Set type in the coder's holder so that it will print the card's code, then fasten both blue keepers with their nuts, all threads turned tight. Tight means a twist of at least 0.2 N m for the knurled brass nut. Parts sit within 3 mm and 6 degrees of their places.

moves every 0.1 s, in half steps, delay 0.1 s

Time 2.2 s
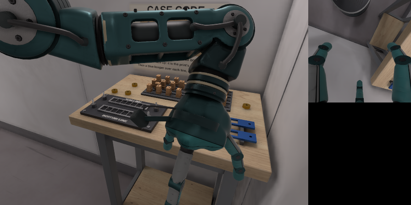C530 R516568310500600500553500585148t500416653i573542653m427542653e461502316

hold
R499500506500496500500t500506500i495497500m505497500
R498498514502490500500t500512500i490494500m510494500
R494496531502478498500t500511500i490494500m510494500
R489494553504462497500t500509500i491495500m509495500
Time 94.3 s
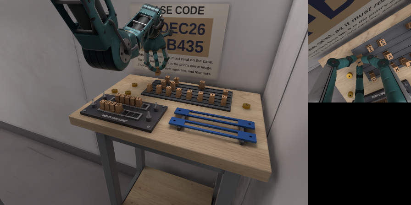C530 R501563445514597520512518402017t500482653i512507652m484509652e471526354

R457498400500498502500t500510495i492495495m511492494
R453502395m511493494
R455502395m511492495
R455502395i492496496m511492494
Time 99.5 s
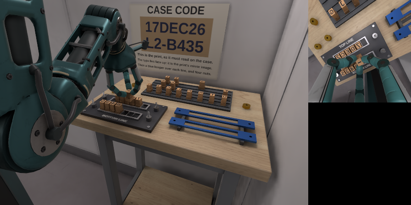C530 R478562386513597520512519402017t500483652i512507652m484509652e459531297

R491500505500496500500i496499498m509492495 B500500496
R492500503i496499499m509492495
R494500501500498500500i497499499m509492495
R496500501i496499499m509492495
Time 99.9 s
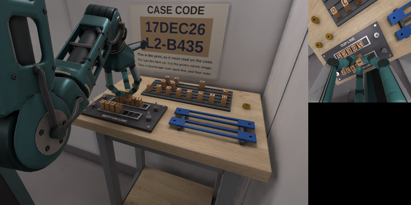C530 R477562387512597520513519403017t500483652i512507652m484509652e459531297

Ri496499498m509492495
R498500502i496499498m509492495
Ri496499498m509492495
Ri496499499m509492495
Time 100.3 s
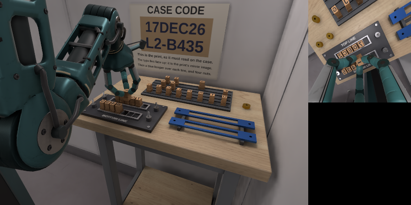C530 R476562387512597520513518403017t500483652i512507652m484509652e460532297

Ri497499499m509492495
Ri496499499m509492495
Ri496499498m509492495
Ri496499498m509492495
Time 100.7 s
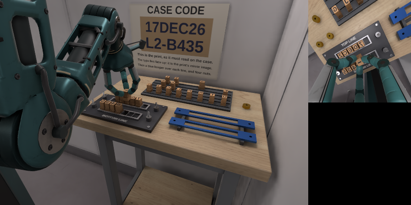C530 R476562387512597520513519403017t500483652i512507652m484509652e460532297

Ri496499498m509492495
R499500494498500500500i496499499m509492495
R496502487496500499500i496499499m509492495
R492504481494500501500i496499499m509492495
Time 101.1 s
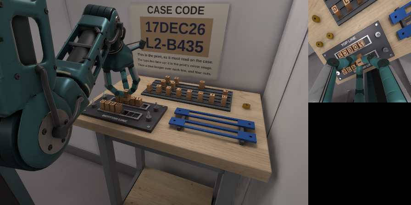C530 R476563386512597519513518402017t500483652i512507652m484509652e460531297

R491504477492502501500i496499498m509492495
R492502481i496499498m509492495
R495502489496500499500i496499498m509492495
Ri496499498m509492494
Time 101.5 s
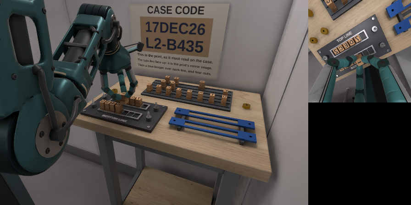C530 R474563382512598515513514402017t500483652i512507652m484509652e460531295

R498500498i496500498m509492494
Ri496500498m509492494
Ri496500499m509492495
R502502500i496500499m509492495
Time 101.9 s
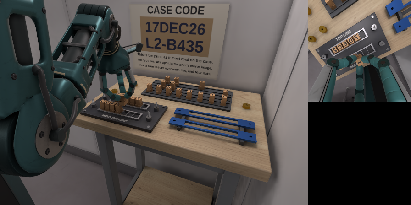C530 R474563382512598514513513402017t500483652i512507652m484509652e460531295

R500506500i496499499m509492495
R500512500502500500500i496499498m509492495
R500524500i496499498m509492495
R500532500502500500500i496499498m509492495
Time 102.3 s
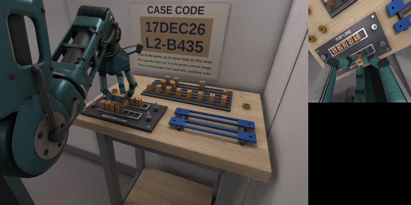C530 R474565382512598515513513402017t500483652i512507652m484509652e460531293

R500536500i496500499m509492495
R500534498502500500500i496500499m509492495
R500526498i496500499m509492495
R500516500i496499498m509492495
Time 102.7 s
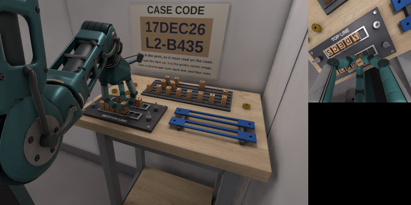C530 R474573382512598516513514402017t500483652i512507652m484509652e459530291

Ri496499498m509492495
Ri496500498m509492495
Ri496500499m509492495
Ri496500499m509492495
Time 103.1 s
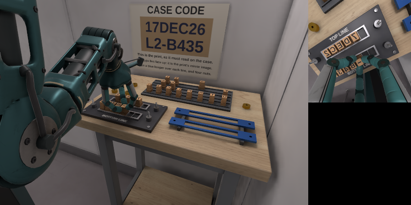C530 R474574382512598516513514402017t500483652i512507652m484509652e459530291

Ri496500499m509492495
Ri496500498m509492495
R500502500i496500498m509492495
Ri496500498m509492495
Ri496499499m509492495
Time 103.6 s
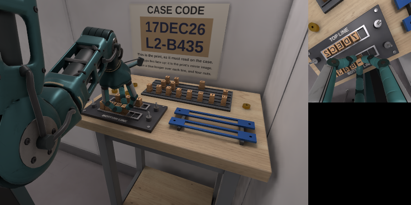C530 R474574382512598516513515402017t500483652i512507652m484509652e459530291

Rt499508496i494499498m510491494
Rt499509496i493498497m511490494
Ri493498497m511491494
Rt500504499i497499499m505496498
Rt500499500i501500500m499500500
Rt500499500i501501500m499501500
R502502502500502500500t500498500i502501500m498501500
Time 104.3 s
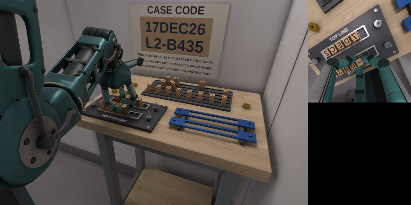C530 R474574382512598516513515402019t500481653i513507652m483510652e459530291

Rt500498500i503502500m498501500
R500500502t500496500i504502500m497502500
R500488500m497502500
R500472500i505503500
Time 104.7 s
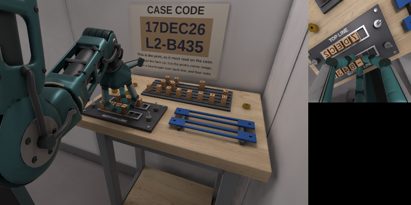C530 R474574382512598516512514402025t500478653i516509652m481511652e459530291

R507468509m499500500
R518472520
R535482543
R556490568t500502500
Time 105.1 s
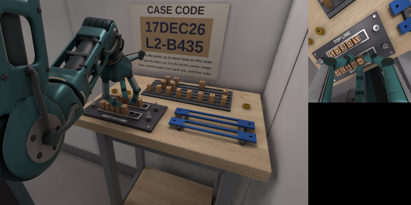C530 R477568385512598516512515402030t500477653i520511652m479512652e459532298

R568496581502500498500
R572498586t500505498i495497498m505497498
R572500586502500498500t500501500i498499501m502499501
R573500588t500502500i499499500m501499500
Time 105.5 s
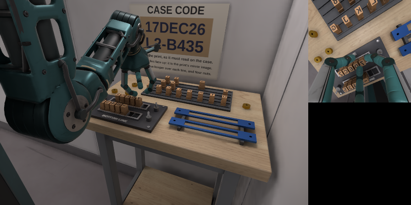C530 R491567402512598517512515402025t500480652i518510651m481511651e465533319

R573498588502500498500t500499501i502501501m498501501
R573498586504500499500i500500501m501500500
R572500586
R572500586502500498500i499500500
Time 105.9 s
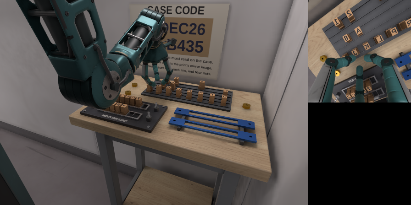C530 R507567421513597518512517402026t500480653i519511653m481511652e475529338

R568500583502500496500
R564500579
R551502559504500499500
R531506538
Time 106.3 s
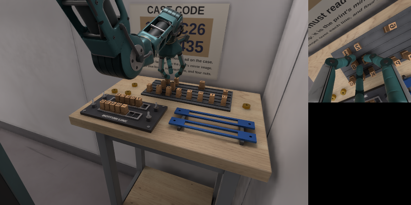C530 R521567439514597519513517402025t500479653i518510652m482510652e484521354

R514510518
R503508504
hold
R498502500
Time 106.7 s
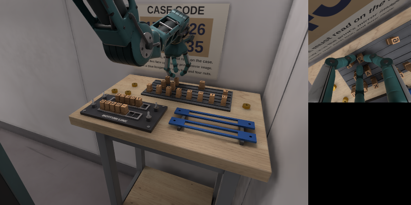C530 R524569442514597520513518403025t500479653i518510652m482510652e486520356

hold
hold
R500504498
R500508498
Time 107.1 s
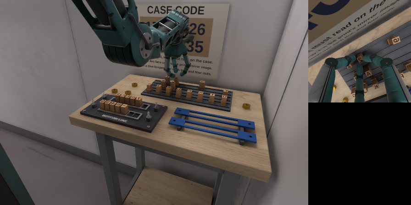C530 R524569442514597520513519403025t500479653i518510652m482510652e486520356

R500518498
R500522498
R500522500
R500518500t500503500i498499500m502499500
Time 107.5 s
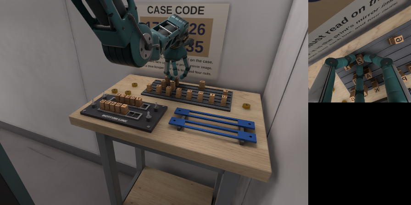C530 R524574442514597520513518403025t500479653i518510652m482510652e486520355

R500510500500502500500t500505500i496498500m507496500
Rt500505500m508495500
Rt500500499i496498500m499501500
R500502500t500500499i496498500
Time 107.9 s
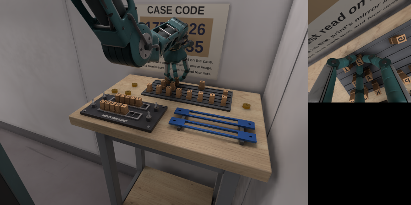C530 R523575442514597520512519402020t500481654i514508652m484509654e485520355

Ri496498500
Rt500504499i498499499m506497498
Rt500507497i495497496m511494496
Rt500508497i494497496m512493496
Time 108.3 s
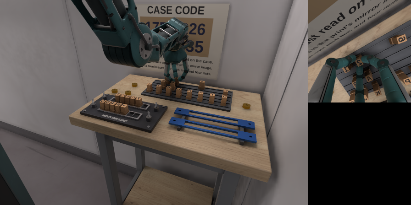C530 R524575442514597520512518402018t500481653i512507652m484509653e485520355

Rm510494496
hold
hold
R502488500
